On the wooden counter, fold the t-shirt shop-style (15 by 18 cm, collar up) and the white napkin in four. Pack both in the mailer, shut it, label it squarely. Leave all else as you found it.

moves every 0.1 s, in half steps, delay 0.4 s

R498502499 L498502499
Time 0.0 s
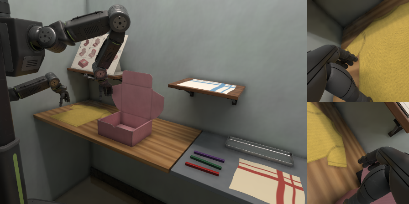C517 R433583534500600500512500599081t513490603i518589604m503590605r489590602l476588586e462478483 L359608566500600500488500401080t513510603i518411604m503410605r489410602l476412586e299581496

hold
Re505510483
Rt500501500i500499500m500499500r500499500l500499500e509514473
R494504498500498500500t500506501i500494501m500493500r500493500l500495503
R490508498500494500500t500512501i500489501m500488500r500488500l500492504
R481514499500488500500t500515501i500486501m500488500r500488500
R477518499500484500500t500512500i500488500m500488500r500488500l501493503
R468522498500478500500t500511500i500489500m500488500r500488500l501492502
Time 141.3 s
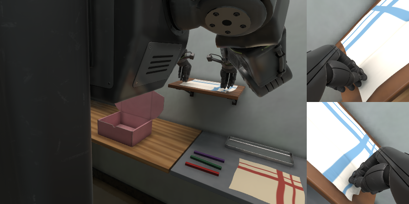C517 R585542471502600505543495590000t512542602i518539604m504540605r489539602l476540592e572515374 L545542496503600504442505418000t512454602i518460605m503463605r489462602l477460592e465512440

Rt500500499i500498499m500500501 Lt499503500i500502500m500499501
Rt500496500i500501500m500501500 Li500501500
Rm500501500 Lt498503500
Rt500501499i500501500
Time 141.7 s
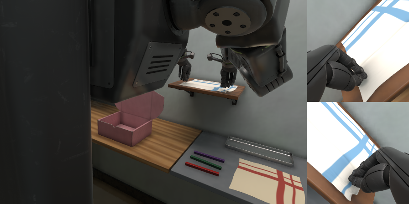C517 R585542471502600505543495590000t511541603i519542605m502541605r489541602l477544592e572515374 L545542496503600504442505418000t512457601i519458605m503461604r489458602l477456592e464512440

Li501500500
Rt500501499r500501500l499501500 Lt497503500i501499500m499497501r500499500l500499500
R498500495t500492501i502509502m499508501r500509501l499506501 L500500496499500502500t497512502i502493502m499489502r499491501l498492501
R498500495497500501500t500479502i503521504m499519502r499520501l498515501 L499500493497500501500t497525502i502480503m498479502r500481501l499483501
R497502492495500502500t500474501i501527503m500522501r500522500l500522500 L499500491497500503500t497531501i501473503m498473502r500480500l500480500
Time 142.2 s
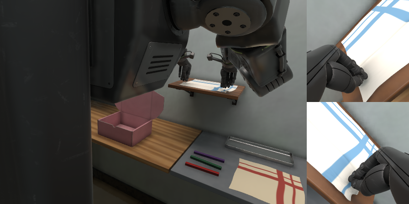C517 R585542471502600505543495590000t511537602i519540605m502542605r489542602l477544592e572515374 L545542496503600504442505418000t512458601i520458605m503461604r489458602l477456592e464512440

R497502492492500503500t500480500i500521501m501514499r501514499l501518499 L497502490494500504500t500522500m501483500r501487499l501485500e502486505
R495502491492500503500t501490500i499513499m502510499r501509499 L497504490493500506500t501511500i498487499m502490499r500490499l501490499e504482506
R495504491492500503500i499510498m501505499l501505499 L497504490491500505500i498493498r500494500l501495499e502480505
R495504491492500503500i499508498 L498504488t501501501e503482508
R497506492 L498504488494500504500t501500501i499498498e502484505
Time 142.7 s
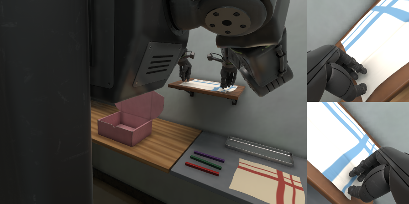C517 R585542470502600504543496590024t510520604i521556608m501558607r488559603l475558593e572514374 L545542496502600503442504418024t509479603i522443608m501442606r489442603l475441593e464511440

R497506492495500502500t501501500i499500498 L499504491i499500498e502486505
R498508495i499498498 L499506493497500503500e503488503
R498510495i499498499 L500510496
R499514497 L499514497t501499501i499500499
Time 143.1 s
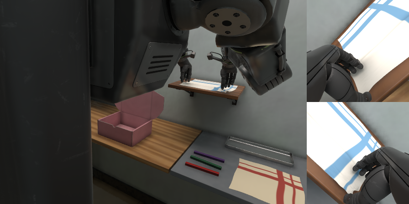C517 R584542469500600500543500590046t511510604i519569608m503567606r489568602l477569592e572514374 L545543494500600499442499418045t511490603i520432608m503432605r489432602l477431592e465509441

R499518497 L499516497
R499520497 L499518497i499500500
R499518497 L499518497
R497514497 L497516497
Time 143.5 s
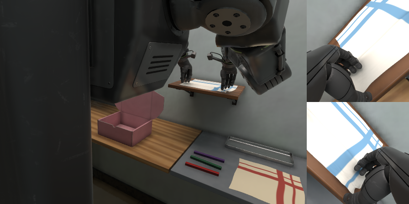C517 R584543469499600497543503590045t512511604i518568605m503568606r489568602l477570592e572514375 L545543493498600498442497418045t511490604i519432606m503432605r489432602l477431592e465507442

R494510493 L495510491501500498500
R492508488503500499500m501500500 L492506488503500497500
R490508483505500498500 L490508483504500495500m500501500
R488510478508500497500 L487508479507500494500
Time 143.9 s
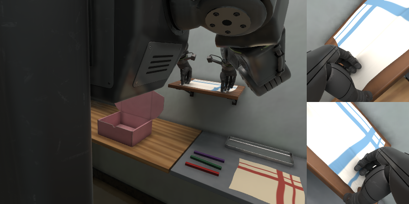C517 R584546468499600497543503590044t512511604i518568606m503568606r489568602l477570592e571515374 L545546493498600497442497418044t512489604i518432605m503432605r489432602l477431592e465508441

R486510475510500496500i500498500 L486508477509500493500
R485510474513500495500 L485508474512500492500
R486510475516500493500 L482510475515500491500
R486512475521500491500 L485512474519500486500i500501500
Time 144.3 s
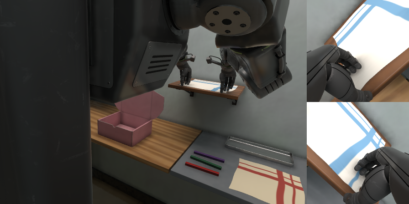C517 R583547468499600499543501590045t512511604i518569606m503568605r489568602l477570592e572516373 L544547492499600499442499418044t512489604i517432605m503432605r489432602l477431592e463510441

R490514477527500487500i500498499 L483514473525500482500
R488516478533500483500 L483516473531500478500
R489518478538500481500m500498500 L483516473534500475500
R489518480540500482500i500501500 L485518474537500474500m500502500
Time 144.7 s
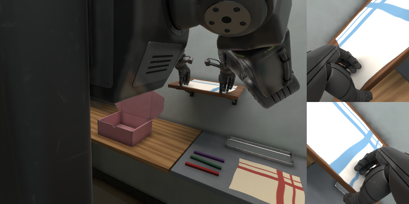C517 R582547465503600506543494590045t512511604i518568606m504568605r489568602l477570592e574521367 L543547489503600505442506418044t512489604i517432605m503432605r489432602l477431592e457514442

R490518483542500482500 L488516478537500474500
R492518484540500482500m499496500 L489516480536500476500m501503500
R491516485540500482500 L492516484534500475500
R492516488537500483500 L493516486534500475500m500503500
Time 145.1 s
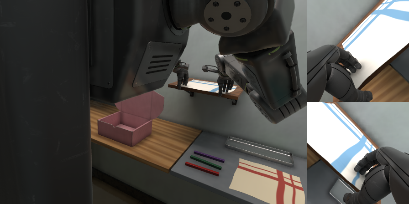C517 R580548462511597522542476588044t512511604i518566605m504569605r489568602l477570592e575528358 L541549486514597520444524421045t512489604i517432605m503431605r489432602l477431592e448521440

R494516489537500483500m500496500 L494516489534500475500m500503500
R493516491537498483500e466542462 L496514490533500477500
R495514491537498483500e460540466 L495514491532500479500m500503500
R494514493532498485500e458538472 L497512492530502480500
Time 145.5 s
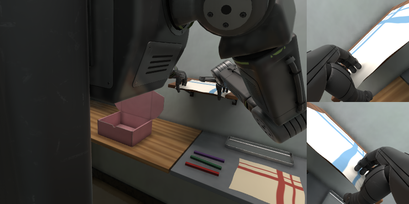C517 R580550460520589542538454580045t512511604i518567605m503569605r489568602l477570592e573536350 L539550484526589538449546427044t512489604i517432605m504432605r489432602l477431592e441528436

R496512494526500489500m501497500e460532481 L496512494524502484500
R495510496518500492500 L498510495518502488500
Rm501497499
hold
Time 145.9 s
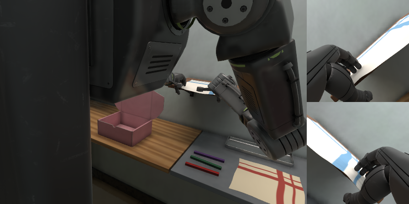C517 R579552460528577558533436569044t512511604i518567605m503568606r489568602l477570592e568542343 L539552483537577553456564437044t512489605i517432605m504433605r489432602l477430592e438535431

hold
Ri500500501
L499502497
hold
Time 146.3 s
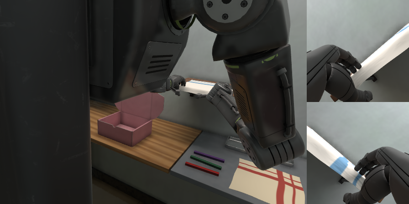C517 R579552460531568567529426561044t512511604i518567605m504568606r489568602l477570592e563546341 L539552483543568560461574445044t512489605i517432605m504432606r489432602l477431592e437539427

Lm499502499
Rm499497500
hold
hold
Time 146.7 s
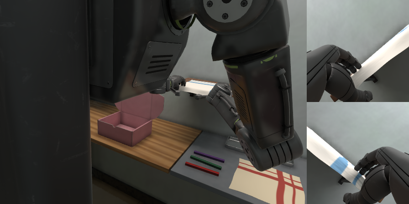C517 R579553460531567567529426561044t512511604i518568606m504568605r489568602l477570592e563547341 L539553483543567561461574446044t512489605i517432605m504432606r489432602l477431592e437539427

Lm501502500
Rt501501500r500499500 Lr500501500l500501500
R500502500503500497500t501505501i500495500m500494500r500495500l500495500 L500502500503500497500t501495500i500505500m501505500r500505500l500506500
R502502501510500496500m500495500 L502502501507500494500m500505500
R502504501518500492500t500505500i500494500m500495500r500496500l500496500 L501504503515500489500t500495500i500505500m500505500r500505500
R502506501526502489500t500506499i500496499m500497499r500495500l500495500e437530500 L501506503522498483500t500494499m500502499r500505500l500503500
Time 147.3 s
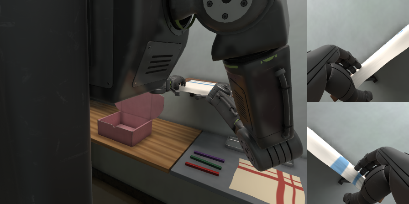C517 R579552460531567567529426560044t512511604i518568606m503568605r489568602l477570592e563547341 L539553483543567561461574446044t512489605i517432605m503433605r489432602l477431592e437539427

R504506502532502485500t501519496i500489498m500493499r500494500l500494500e427530505 L501508503528498479500t501481496i500511498m500506499r500505500l500504500
R501512503535502482500t500504499i500496499m500498499r500497500l500497500e445522508 L501508503533500477500t500496499i500504499m500502500r500502500l500502500
R498514504535500482500t500495501i500501500m501500500r500502500l500502500e487502510 L501510503536500476500t501487497i500510498m500505500r500504500l500503500
R497516503538498481500m500502501 L502512501536500476500t499510502i500500501m500500501r500498500l500497500
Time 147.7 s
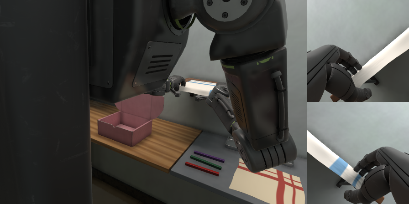C517 R579552460533562571527422556035t513516605i518564606m503564606r489563602l477565592e560548341 L539552483545563564464578449036t513484605i517435606m503436605r489437602l477436592e437540426

R498514504538498481500r500503500 L504512502536500476500i500499501r500497500
R498510504537498483500r500501500 L504514502532502479500r500496499
R499508502530496484500m500498500 L504510502527502481500r500499500
R497506501524498488500 L503506499521502485500
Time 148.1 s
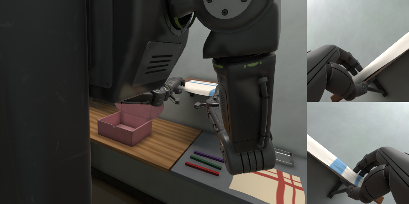C517 R580553461539545580520411541029t513521604i518562605m503562605r489561602l477562592e552551341 L540552484551545573474589463019t513471602i518440605m503439605r489441603l477440592e439543422

Ri500499501 L501504498i500501499m500501499
Rm501497499
Ri500498500 L499502497503500497500
Lm500501500
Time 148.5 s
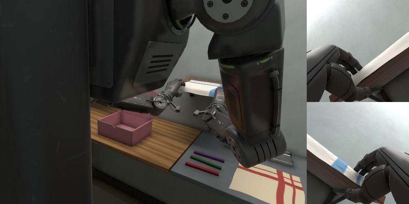C517 R580553462542526587511403523033t513517605i518563605m503563606r489563602l477563592e558548345 L540553485555526579485596478033t512483604i518437606m503437606r489437602l477436592e444542422

Rm500497499 Li500501500
Lm500502500
hold
Rt500501500i500497499r500499500 Lt501499500r500501500l500501500
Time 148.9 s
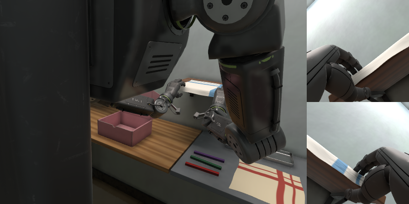C517 R580553462542521588509402519033t513517605i518562606m504563606r489563602l477563592e558547347 L541553485556521580488598483033t512483604i518438605m503438605r489438602l477436592e446542422

R499500497t500505500i500493500m500494500r500495500l500496500 L498500499t501495500i500505500m500506500r500506500l500505500
R499496497i500494500m500495500r500495500 L498496499
R499494497t500505500i500494500m500494500r500495500l500495500 L499494497t500495500i500505500r500506500l500505500
R499494497t500505500i500492499m500493499r500494500l500495500 L497494497t500496500i500505500m500507499r500507499l500505500
R499494497i500492499m500493499r500494500l500495500 L497494497t500496500i500505500m500507499r500507499l501505500
R498494495t500504500i500493499m500493499r500494499l500495500 L497492497t500496500i500506500m500506499r500507499l501505500
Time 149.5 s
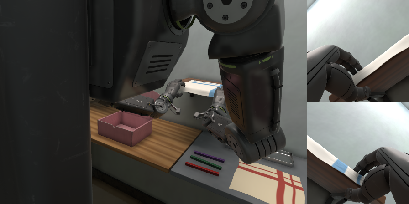C517 R580553462542521588509402519028t513520605i518561606m504561606r489561602l477561592e558547347 L541553485556521580488598483028t513480605i518439605m503439606r489440603l476439592e447542422

R498494495t500505500i500493500m500494500r500493499l500494500 L497492497t500496500i500506500m500506499r501507499l500505500
R497492497i500493500m500494500r500494499l500494500 L497492497t500496500i500506500m500506500r501506500l500505500
R497492497t499500499i500493499m500493499r500494500l500494500 L497492497t500496500i500507500m500506500r500506500l500505500
R497492497i499491499m500492499r500494500l500494500 L499492497t500495500i500507500m500506500r500506500l500505500
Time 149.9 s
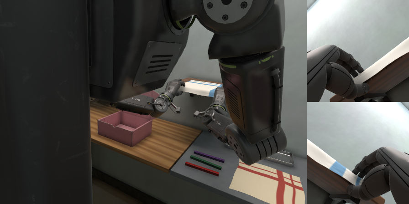C517 R580552462542521588509402519018t513525605i518555606m504556606r489555603l477555592e559547346 L540552485556521580488598483018t513475605i518445606m503445606r489445603l477445592e446542422

R499494497t500499500i499492499m500493499r500494500l501494500 L499494497t500495500i500508499m500507499r500506499l500505500
R499496497i500492499m500493499r501494499l501494500 L499496497t500495500i500509498m500507499r500507499l500505500
Rt500499500i500492498m500493499r501493499l501495500 L497498497t500495500i500508498m500507499r500506500l500505500
R499500497i500492498m500493499r500494500 Lt500493499i499503499m501507499r500505500l500505500
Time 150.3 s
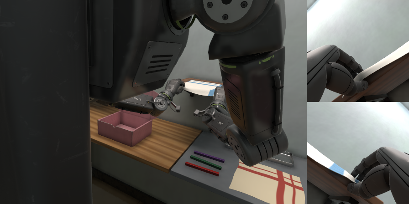C517 R579550461542521588509402519010t513527604i518550606m504550606r489549603l476548592e559547346 L540550484556521580488598483007t513470605i518451606m503450606r489452603l477452592e445542422

R498500495497500501500m500492499r500495500 L497500497497500503500t500494499i499503499m501503499
R497500492490500504500t502519494i498489496m501493496 L496498494491500507500t502475490i498513495m501509496
R494498489481500510500t504535484i498484492m501489493 L494494489482500512500t505461478i497521489m501514492
R491492485473500513500t506542474i497479487m501486490 L492490484476500516500t507454468i495526485m501517490
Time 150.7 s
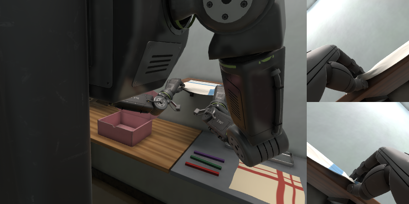C517 R579549461542521588509402519006t513526605i518543606m503545607r489542603l477541592e559547345 L540549484556521580488598483001t512470606i519456606m503456607r489459603l476458592e444542422

R489488480468500515500t507538475 L489486480472500521500t508458470
R488484478468500515500i497477486m500488493e444532468 L487482479472500521500
R488482478471498514500e459522474 L487484479473502519500m501515491
R490484481478498511500t507537475m501489494e485510483 L490486481479502515500t509462472
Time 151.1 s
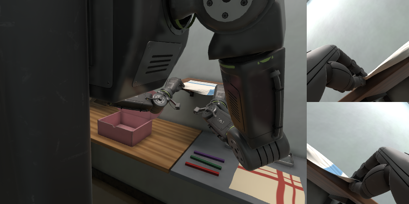C517 R579549460542527587512404524000t512533603i517539604m504541605r489539603l477540592e558548343 L539549483555527579484596478000t511463604i519458605m503458606r489462602l476460592e442543422

R492490488484498507500i496476485m501489494e500502489 L495492487485502511500
Re505500493 L497496492
Rm502489494
Rt506537475
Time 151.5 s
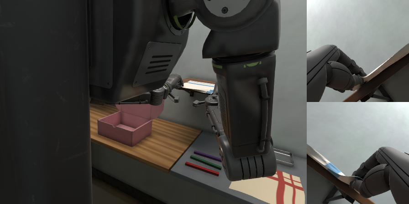C517 R577547457539545581520411540000t513534603i518539605m504538604r489538602l477540592e551553338 L538547480551545573474590463000t510460603i519458605m503457607r489462602l476461592e437545420

hold
hold
hold
hold
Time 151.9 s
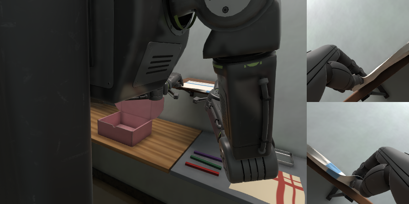C517 R576547456537550578521413545000t513535603i518540605m503537604r489538602l477540592e551553337 L537547479550550571471587459000t510460603i519458605m503456607r489462602l476461592e435545420

hold
hold
hold
hold
